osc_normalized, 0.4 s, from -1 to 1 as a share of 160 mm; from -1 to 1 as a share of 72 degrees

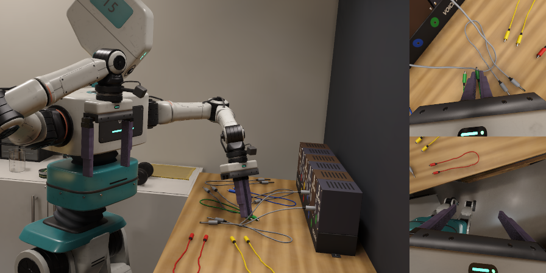R 280 -220 244, 0 0 -100, 0 -100 0, 128. L 454 261 31, 32 -12 -94, -34 -94 1, 11. Base. Camera 1070 -1148 552, -48 86 -18, 87 50 6

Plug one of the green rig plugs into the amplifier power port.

[0.000, 0.000, 0.000, 0.000, 0.000, 0.000, -1.00, 0.385, -0.125, 0.447, 0.004, 0.000, 0.220, 1.00, 0.000, 0.000, 0.000]
